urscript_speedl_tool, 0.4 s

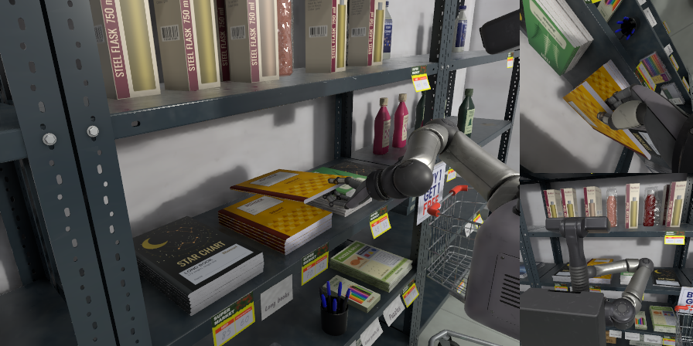R 155 303 800, -69 -22 69, -16 97 16, 5, tips 12 39 103, 15 56 104, 3 57 104, -11 56 101. Base. Camera 459, -2 32 95, 100 5 0

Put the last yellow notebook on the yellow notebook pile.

speedl(in_tool([-0.001, 0.139, -0.027, -0.28, 0.01, -0.02]), a=5)
rq_move(255)
set_thumb([0.000, 0.000, 0.000])
set_index([0.000, 0.000, 0.000])
set_middle([0.000, 0.000, 0.000])
set_ring([0.000, 0.000, 0.000])
set_base([0.000, 0.000, 0.000])
